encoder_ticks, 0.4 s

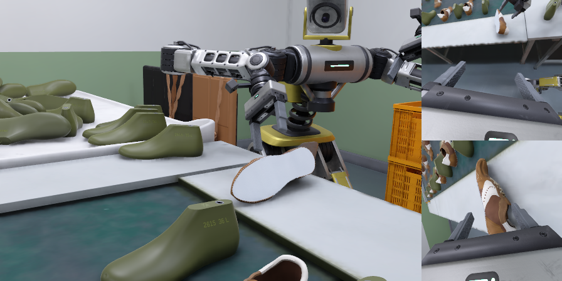R joints 77 105 -76 136 -126 63 -53, 385 -433 108, 65 -25 -71, -76 -18 -63, 84. L joints 69 31 -33 127 -93 88 -11, 365 21 256, 27 -73 -62, -93 -5 -35, 110. Torso joints 273. Camera 1223 -983 324, -88 42 -22, 43 90 1
2919,3243,1181,3599,619,2770,1441,84,2835,2402,1677,3495,985,3049,1921,110,273

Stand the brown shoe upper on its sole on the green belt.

2872,3162,1130,3568,505,2754,1531,84,2835,2402,1677,3495,985,3050,1921,110,273
